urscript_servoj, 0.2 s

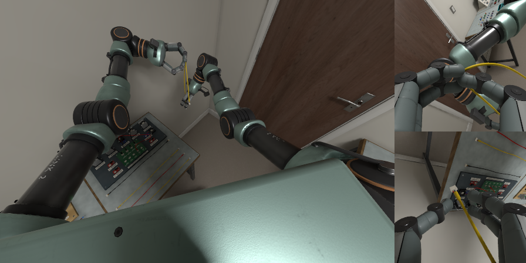R joints 51 -6 50 28 -103 -136, 629 -63 260, -11 50 -86, -81 45 37, 19, tips 0 -19 145, 12 18 147, -12 18 146. L joints 68 -10 34 72 -102 -30, 622 -85 500, -29 -92 -27, -68 40 -61, 0, tips 0 5 129, 12 -3 130, -12 -3 130. Torso joints 889. Base. Camera 123 -15 812, 49 -11 -86, -22 -98 0
servoj([0.8833, -0.1036, 0.8652, 0.4840, -1.8017, -2.3725]) # right
rq_move(216) # right
set_thumb([0.000, -0.019, 0.145]) # right
set_index([0.012, 0.018, 0.147]) # right
set_middle([-0.012, 0.018, 0.146]) # right
servoj([1.1949, -0.1804, 0.5864, 1.2612, -1.7769, -0.5229]) # left
rq_move(255) # left
set_thumb([0.000, 0.005, 0.129]) # left
set_index([0.012, -0.003, 0.130]) # left
set_middle([-0.012, -0.003, 0.130]) # left
set_torso([0.889])
set_base([0.000, 0.000, 0.0000])

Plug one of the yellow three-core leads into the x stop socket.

servoj([0.8896, -0.1063, 0.8502, 0.4818, -1.7911, -2.3749]) # right
set_index([0.012, 0.018, 0.146]) # right
set_middle([-0.012, 0.017, 0.146]) # right
servoj([1.1931, -0.1809, 0.5900, 1.2610, -1.7776, -0.5210]) # left
rq_move(254) # left
set_thumb([0.000, -0.009, 0.118]) # left
set_index([0.012, 0.009, 0.123]) # left
set_middle([-0.012, 0.008, 0.122]) # left
set_base([0.000, 0.000, 0.0001])
